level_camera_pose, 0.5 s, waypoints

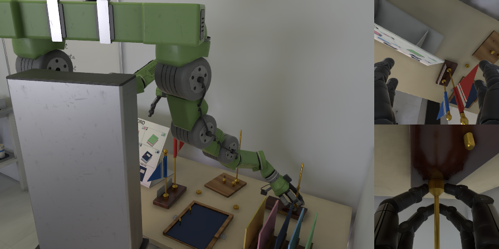R 476 764 1063, 70 69 -20, 28 0 96, 19, tips 18 -17 146, 18 17 146, -18 5 145, -18 -5 145. L -90 482 1362, 0 100 0, 98 0 -17, 126, tips 18 74 147, 18 -74 147, -18 -74 147, -18 74 147. Base. Camera 815, 1 36 93, 100 -2 0
R619691516570569480528500596019t500500500i500500500m500500500r500500500 L477621591500600500598500483126t500500500i500500500m500500500r500500500 B500500500

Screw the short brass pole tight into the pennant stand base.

R619691516566569470541500591004t500526487i500465481m500467477r500533477
